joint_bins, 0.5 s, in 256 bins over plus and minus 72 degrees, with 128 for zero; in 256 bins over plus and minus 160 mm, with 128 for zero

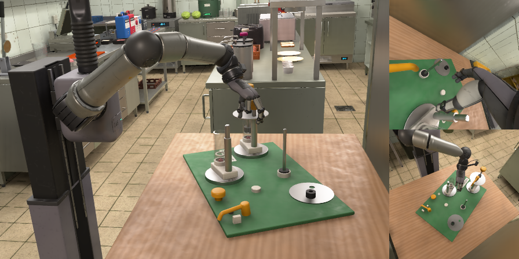R joints 130 13 58 89 95 83 -74, 542 -19 195, -1 0 -100, 76 -65 0, 65, tips 13 2 106, 20 79 105, 5 79 105, -8 34 56. Torso joints 771. Base. Camera 598 -1201 583, -17 93 -34, 98 17 -5

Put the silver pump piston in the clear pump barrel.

116 118 126 97 126 124 111 208 127 119 128 128 121 128 128 122 128 128 128 128 128 128 128 128
